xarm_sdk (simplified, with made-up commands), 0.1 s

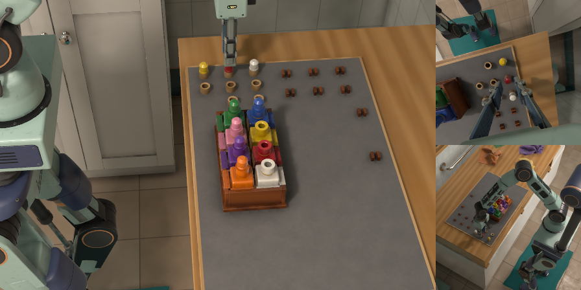R 436 234 80, 0 0 -100, -1 100 0, 33. Base. Camera 333 -857 1037, 5 65 -76, 100 -8 0
arm.set_servo_cartesian([436.4, 234.3, 80.2, -179.9, 0.1, -179.3])
arm.set_gripper_position(202)
base.move(0.0, 0.0, 0.0)

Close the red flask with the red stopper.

arm.set_servo_cartesian([436.4, 234.3, 74.3, -180.0, 0.0, -179.3])
